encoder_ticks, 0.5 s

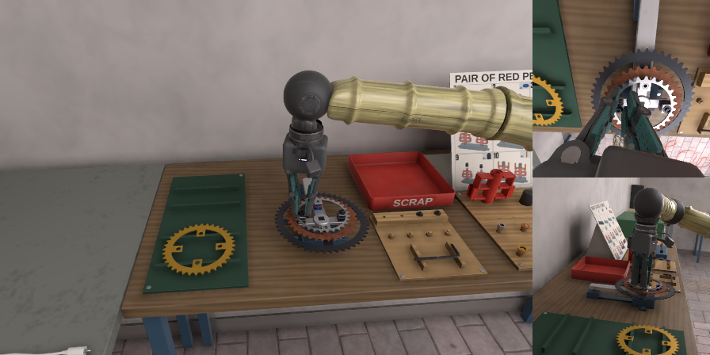R joints 107 29 91 100 106 96 -81, 698 8 96, 0 0 -100, -45 -89 -1, 15. Torso joints 431. Camera 119 229 558, 81 -20 -55, -25 -97 -2
3265,2372,3081,3191,3256,3136,1132,15,431

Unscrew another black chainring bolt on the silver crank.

3321,2384,3015,3215,3293,3089,1794,15,432
